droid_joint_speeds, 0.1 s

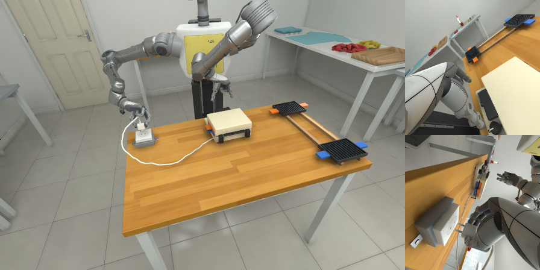R joints -23 76 2 130 132 -27 -146, 456 -337 904, 88 28 -39, -30 95 0, 30, tips 15 28 134, 26 74 135, 7 75 135, -11 47 60. L joints 112 27 -110 124 -62 79 31, 299 96 969, -1 2 -100, 35 -94 -2, 67, tips 9 6 134, 16 -107 136, 7 -47 80, -11 -43 71. Torso joints 712. Base. Camera 1296 60 1475, -79 -7 -61, -5 100 -6

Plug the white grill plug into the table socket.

[0.00, -0.45, 0.08, -0.14, -0.14, -0.31, -0.12, 0.85, 0.000, 0.000, 0.000, 0.000, 0.000, 0.000, 0.000, 0.000, 0.000, 0.000, 0.000, 0.000, -0.01, -0.01, -0.01, 0.00, -0.01, -0.01, 0.00, 0.35, 0.000, 0.000, 0.000, 0.000, 0.000, 0.000, 0.000, 0.000, 0.000, 0.000, 0.000, 0.000, 0.006, 0.000, 0.000, 0.00]
